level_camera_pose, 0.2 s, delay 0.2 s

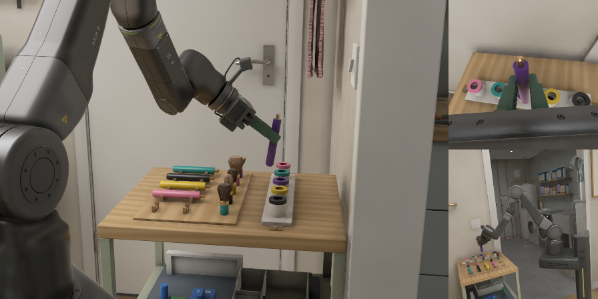R 105 269 1143, 79 62 6, 7 1 -100, 16. Base. Camera 416, 0 25 97, 100 0 0
R526567536579562506507501400016 B500500500

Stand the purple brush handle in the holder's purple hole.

R530572538587549508510500400000
